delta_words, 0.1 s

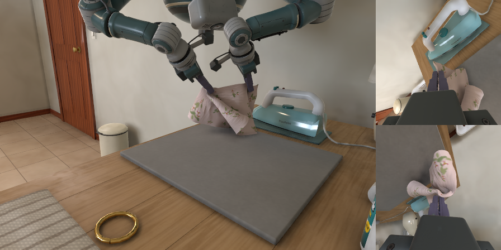R 70 145 756, 53 63 57, -29 -50 82, 2. L 207 146 803, 36 71 60, 29 53 -80, 2. Camera 318, 1 33 94, 100 -2 0

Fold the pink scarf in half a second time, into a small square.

R left 6 up 9 near 5 tipnear 3 ccw 2 tipleft 1 open 3 L left 6 up 9 near 2 tipaway 4 ccw 1 tipleft 2 close 1
